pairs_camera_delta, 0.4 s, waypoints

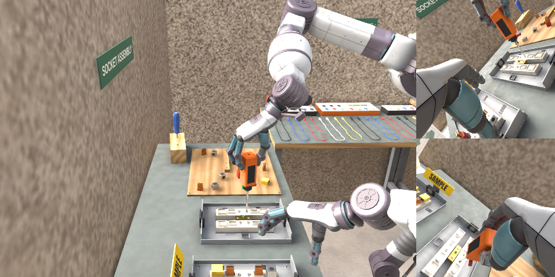R 130 76 1092, -2 91 42, -99 4 -14, 36, tips 14 30 152, 34 84 154, 10 89 154. L 213 273 899, -30 84 45, 80 47 -36, 119, tips 22 14 152, 30 -130 154, 6 -130 154. Base. Camera 1592, -1 -91 -41

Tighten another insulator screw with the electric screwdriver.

R: position x=+0 y=+4 z=+4 rotation rx=+0.1 ry=+0.7 rz=-0.1 grip=-15 thumb thumb_x=+14 thumb_y=+24 thumb_z=-6 index index_x=-2 index_y=-9 index_z=-2 middle middle_x=-2 middle_y=-17 middle_z=-5 | L: position x=-1 y=+0 z=+0 index index_x=+0 index_y=+0 index_z=+0 middle middle_x=+0 middle_y=+0 middle_z=+0 | base forward=+0 left=+0 turn_left=+0.0
